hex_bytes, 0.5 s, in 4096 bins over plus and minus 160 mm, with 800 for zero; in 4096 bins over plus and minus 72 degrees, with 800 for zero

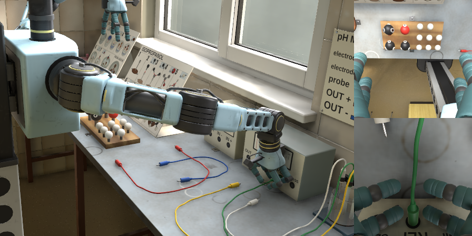R 315 639 1139, 16 98 10, -52 0 85, 23, tips 19 -20 109, 19 19 109, -19 19 109, -19 -19 109. L -207 286 1555, 0 100 0, 52 0 -86, 112, tips 19 66 131, 19 -66 131, -19 -66 131, -19 66 131. Base. Camera 663, 2 36 93, 100 -5 0

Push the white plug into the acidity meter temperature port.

86F7F670A80180C800C648008128028007F38018007ED801800800800805800802800800800000800800800800800800800800800800800800800800800
